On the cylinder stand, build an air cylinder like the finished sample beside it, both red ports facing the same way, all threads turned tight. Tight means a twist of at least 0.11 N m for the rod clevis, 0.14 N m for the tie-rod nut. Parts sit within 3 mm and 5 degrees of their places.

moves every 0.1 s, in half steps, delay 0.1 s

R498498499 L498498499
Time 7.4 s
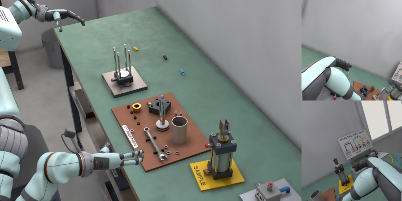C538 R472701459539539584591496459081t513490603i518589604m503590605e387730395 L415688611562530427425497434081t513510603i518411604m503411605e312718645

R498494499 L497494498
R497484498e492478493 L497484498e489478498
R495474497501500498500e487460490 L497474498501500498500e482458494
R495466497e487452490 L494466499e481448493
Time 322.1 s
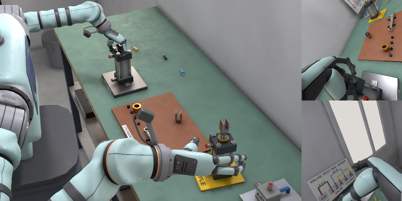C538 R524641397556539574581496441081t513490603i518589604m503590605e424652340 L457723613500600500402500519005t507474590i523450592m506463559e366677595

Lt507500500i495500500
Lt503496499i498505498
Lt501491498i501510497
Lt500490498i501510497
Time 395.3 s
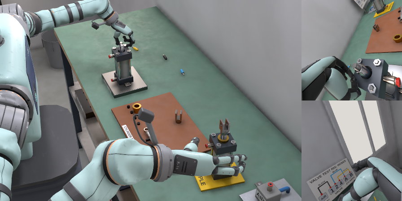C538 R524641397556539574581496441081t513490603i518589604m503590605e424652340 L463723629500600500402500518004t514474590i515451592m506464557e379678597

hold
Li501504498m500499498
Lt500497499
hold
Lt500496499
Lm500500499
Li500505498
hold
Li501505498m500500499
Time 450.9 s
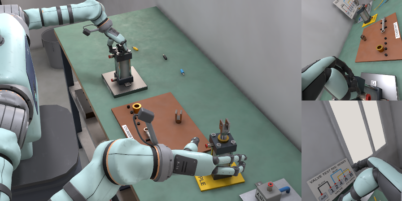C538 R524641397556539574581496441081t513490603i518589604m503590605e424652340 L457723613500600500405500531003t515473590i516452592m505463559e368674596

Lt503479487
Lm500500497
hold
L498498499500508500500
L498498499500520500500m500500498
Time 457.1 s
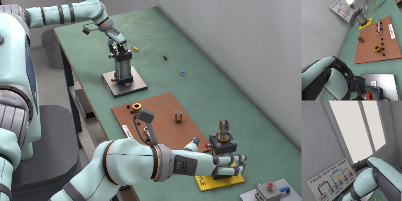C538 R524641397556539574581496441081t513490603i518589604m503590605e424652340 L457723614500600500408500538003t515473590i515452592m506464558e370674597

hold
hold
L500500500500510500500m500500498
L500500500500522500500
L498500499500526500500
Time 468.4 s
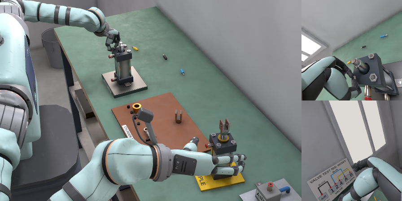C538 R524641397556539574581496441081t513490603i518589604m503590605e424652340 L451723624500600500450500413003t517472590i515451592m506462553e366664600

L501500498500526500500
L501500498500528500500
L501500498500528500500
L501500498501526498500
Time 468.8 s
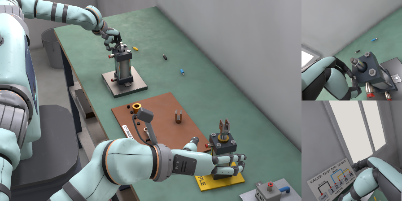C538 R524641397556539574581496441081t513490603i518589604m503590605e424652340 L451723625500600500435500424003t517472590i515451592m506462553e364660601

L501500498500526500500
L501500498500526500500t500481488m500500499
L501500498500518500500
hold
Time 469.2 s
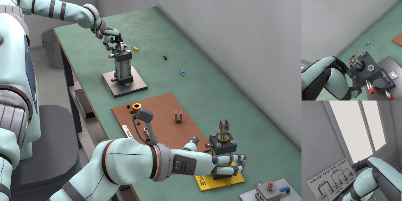C538 R524641397556539574581496441081t513490603i518589604m503590605e424652340 L451723625500600500420500440003t517472590i515451592m506462553e363656601

hold
L500498500
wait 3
Lt500481489
Lt499490495i502510494
Lt500501500i500501500
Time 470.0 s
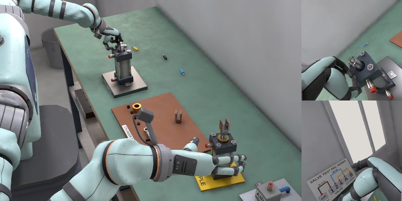C538 R524641397556539574581496441081t513490603i518589604m503590605e424652340 L451723625500600500418500442003t517472590i515451592m506462552e363655601

Li500499500
Lt500502500i500498500
Lt500503500i500497500
Lt500504500i500496500
Lt498505500i499494499m500501504
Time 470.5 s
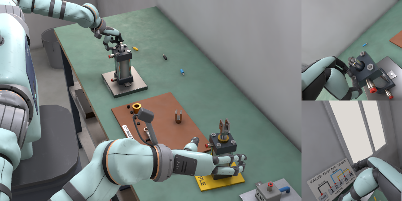C538 R524641397556539574581496441081t513490603i518589604m503590605e424652340 L451723625500600500418500442006t517474590i515449592m506462552e363655601

Lt498502500m500502506
Lm500501507
Lt498499500i500499500m500500505
Lm499499504
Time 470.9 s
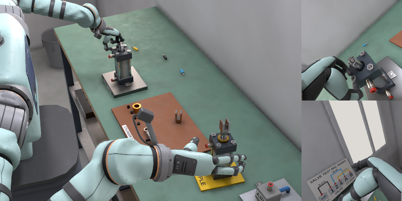C538 R524641397556539574581496441081t513490603i518589604m503590605e424652340 L451723625500600500418500443011t516478590i514444591m506464558e363655601

Lt499500500
Lm500500502
hold
hold
L501498498500498500500
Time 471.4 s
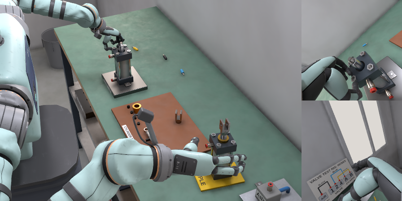C538 R524641397556539574581496441081t513490603i518589604m503590605e424652340 L451723625500600500418500443011t514477590i514443591m505464562e363655601

L501500498500494500500
L499500497500488500500
L498498499500482500500
L498498499500478500500
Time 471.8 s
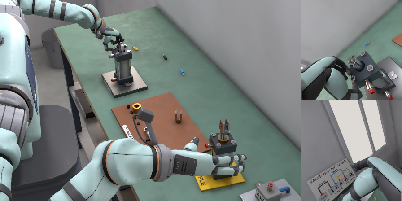C538 R524641397556539574581496441081t513490603i518589604m503590605e424652340 L451723624500600500422500437011t514477590i514444591m506464562e363657601

L498496499500478500500
L500496500500482500500
L500498500500488500500
L500498500500492500500
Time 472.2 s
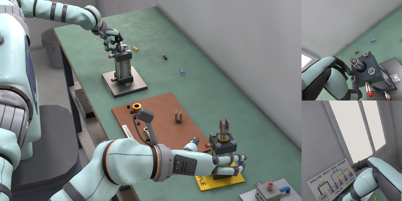C538 R524641397556539574581496441081t513490603i518589604m503590605e424652340 L451723624500600500432500427011t514477590i514444591m506464562e363660601

hold
hold
Lt500497500i500503500
Lt500495500i500505500
hold
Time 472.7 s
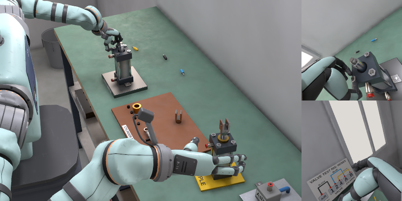C538 R524641397556539574581496441081t513490603i518589604m503590605e424652340 L451723625500600500435500424011t514477590i514444591m506464562e364660601

Li500505500
Lt500502500i501505500
Lt500504500i501505500
Lt500502500i500501500
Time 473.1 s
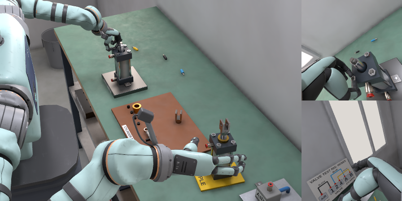C538 R524641397556539574581496441081t513490603i518589604m503590605e424652340 L451723624500600500434500424004t514474591i515450592m506464562e364660601

Lt501492496i501508495m500500499
Lt502483492i503514490m500500497
Lt502479488i504518486
Lt502481490m500500497
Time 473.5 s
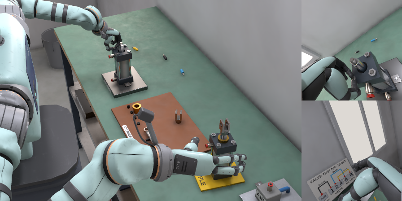C538 R524641397556539574581496441081t513490603i518589604m503590605e424652340 L451723625500600500434500424003t515473590i515452591m506464560e364660601

Lt503480489i505520486m500500497
hold
Lt502480488m500500497
Li505520485
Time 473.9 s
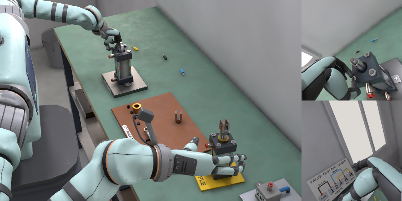C538 R524641397556539574581496441081t513490603i518589604m503590605e424652340 L451723625500600500434500424002t515473590i515452592m506464557e364660601

L498498499500504500500
L498500499502514501500t503480487m500500498
L498500499502522501500
L500500500500526500500
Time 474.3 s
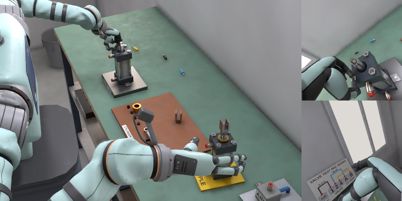C538 R524641397556539574581496441081t513490603i518589604m503590605e424652340 L451723625500600500429500429002t515472590i515451592m506463555e363659601

L500500500500528500500i505520484m500499499
L501500498500528500500
L501500498500528500500
L501500498500528500500
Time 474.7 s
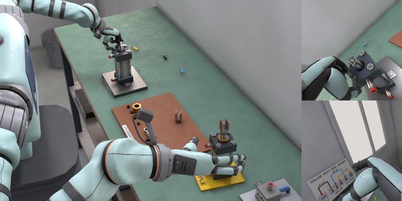C538 R524641397556539574581496441081t513490603i518589604m503590605e424652340 L451723625500600500416500445003t517472590i515451592m506463553e363655602

L502502497500528500500
L502502497500528500500
L502502497500526500500
hold
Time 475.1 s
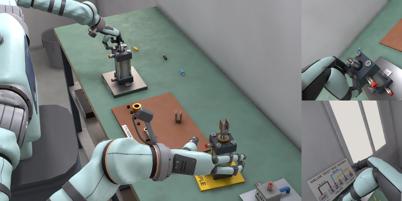C538 R524641397556539574581496441081t513490603i518589604m503590605e424652340 L451723625500600500407500463003t518473590i515451592m506463553e364650603

hold
L501496498500500500500t498480487m500500499
hold
hold
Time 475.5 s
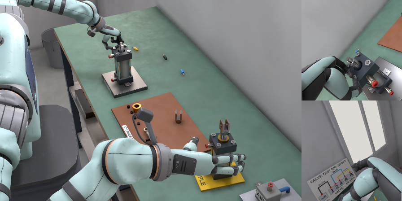C538 R524641397556539574581496441081t513490603i518589604m503590605e424652340 L451723625500600500406500466003t519473591i515451592m506463553e364649603

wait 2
L500498500500500500500
hold
Lt497480487i505520483
hold
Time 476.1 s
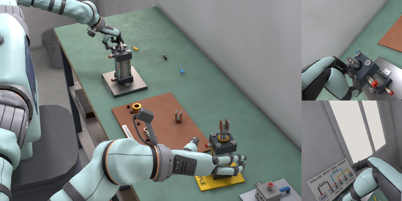C538 R524641397556539574581496441081t513490603i518589604m503590605e424652340 L451723625500600500406500466003t519473591i515451592m506463552e364649603

Lt498486492i503515490
Lt500497498i501504498
Lt501501500i500499500
Lt501502500i500498500
Lt501502500i500497500
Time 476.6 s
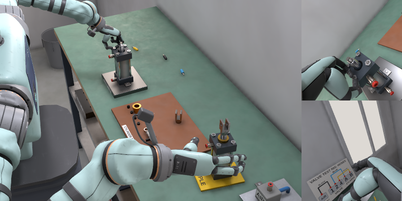C538 R524641397556539574581496441081t513490603i518589604m503590605e424652340 L451723625500600500406500466003t518473590i515451592m506463552e364649603

Lt500503500i499497500
Lt499506500i499493499m500501502
Lt497504500i499495499m500500505
Lt497501500m500500506
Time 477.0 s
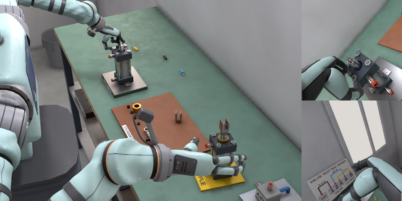C538 R524641397556539574581496441081t513490603i518589604m503590605e424652340 L451723625500600500406500466011t518478590i514446592m506463553e364649603

Lt497499500m500499506
Lm500500505
hold
Lt499500500m500501502
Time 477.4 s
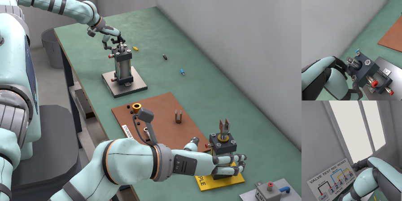C538 R524641397556539574581496441081t513490603i518589604m503590605e424652340 L451723625500600500406500466012t515478590i514444592m506463561e364649603

hold
hold
L499480497500502500500
L500460496
L504444498500500500500
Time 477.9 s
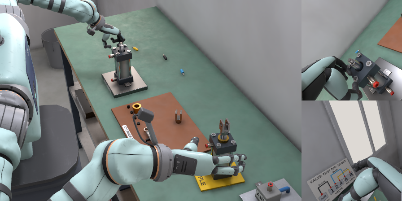C538 R524641397556539574581496441081t513490603i518589604m503590605e424652340 L451721625500600500406500467011t514478590i514444592m506464562e364647603

L505440499500496500500
L507458495500484500500
L510480494500472500500
L512492495500464500500
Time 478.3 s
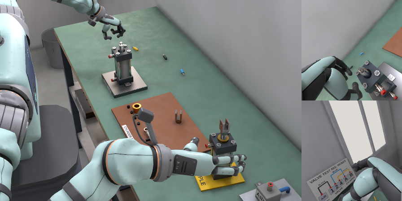C538 R524641397556539574581496441081t513490603i518589604m503590605e424652340 L453710624500600500409500459011t514478590i514444592m506464562e365636603

L515494495500462500500
L516496493500464500500
L517498491500464500500
L518498490500462500500
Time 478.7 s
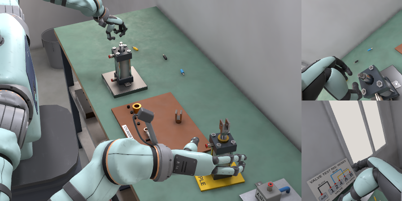C538 R524641397556539574581496441081t513490603i518589604m503590605e424652340 L456710623500600500424500435011t514478590i514444592m506464562e367642604

L517496491500462500500
L517496491500464500500
L517498491500464500500
L517498491500462500500
